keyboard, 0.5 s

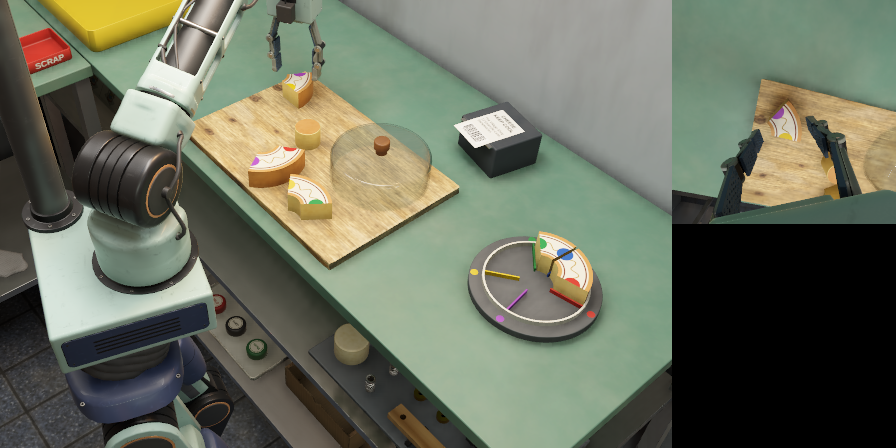R -68 959 1408, 1 100 0, 93 -1 -37, 76. Base. Camera 1054, 1 71 70, 100 -1 0

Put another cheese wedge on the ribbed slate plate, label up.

> d2 f32 q1
